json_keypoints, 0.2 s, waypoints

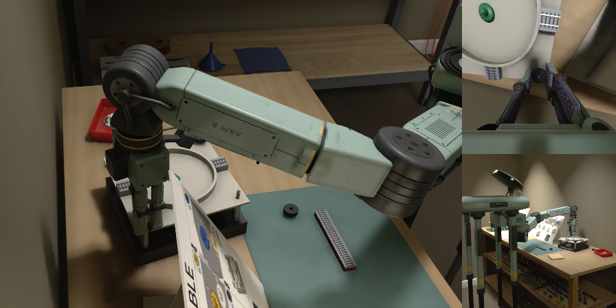R 824 80 104, 0 0 -100, -30 95 0, 24. Base. Camera 880 662 703, -24 -74 -63, -96 25 7
{"arm": {"points": [824.0, 79.7, 224.2, 830.2, 59.0, 104.1, 817.1, 100.6, 104.2]}, "base": [0.0, 0.0, 0.000]}

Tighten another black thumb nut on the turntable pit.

{"arm": {"points": [823.6, 80.1, 225.2, 826.2, 70.6, 105.2, 820.1, 89.8, 105.3]}, "base": [0.0, -0.2, 0.000]}
